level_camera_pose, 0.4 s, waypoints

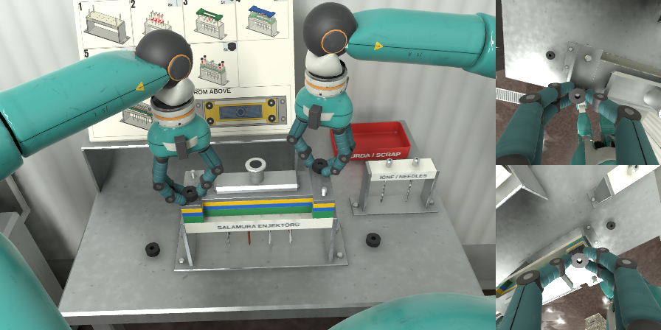R 95 505 567, 0 100 -1, 89 0 -46, 15, tips 0 -17 145, 12 15 146, -12 16 146. L -119 505 511, 0 100 0, 98 0 22, 15, tips 0 17 145, 12 -14 146, -12 -15 146. Base. Camera 692, -3 66 75, 100 5 0
R524626392500600499589500454015t500500500i500500500m500500500 L470626378500600500598500522015t500500500i500500500m500500500 B500500500

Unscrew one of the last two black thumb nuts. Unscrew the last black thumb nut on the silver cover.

R524626391500600499589501545000t500520491i500485494m500487494 L470626378500600500539500592001t500481491i500514494m500515494
